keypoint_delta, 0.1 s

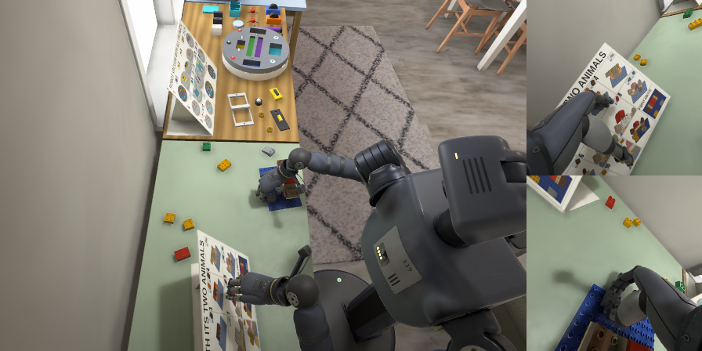R 114 1137 657, 11 99 2, -97 11 -20, 26, tips 15 25 124, 23 65 125, 6 66 124, -10 43 56, -22 42 51. L 50 957 259, 0 100 0, 94 0 -34, 96, tips 15 12 123, 21 -106 124, 4 -106 125, -13 -107 122, -28 -104 102. Base. Camera 1159, 6 83 55, 100 -8 0

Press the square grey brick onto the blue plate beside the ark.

R500511500489501497517499503t504533488i498486495m499488496r500499500l500500500 L498501502500499499500500499 B500500500
